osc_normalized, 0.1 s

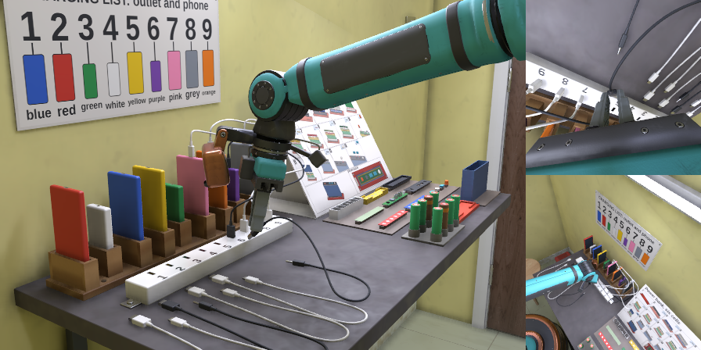R 639 115 72, 11 15 -98, -81 58 0, 15. Base. Camera -55 753 384, 71 -67 -23, -69 -73 -1

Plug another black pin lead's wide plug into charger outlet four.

[0.008, 0.009, 0.003, -0.090, 0.049, 0.090, 1.00, 0.000, 0.000, 0.000]
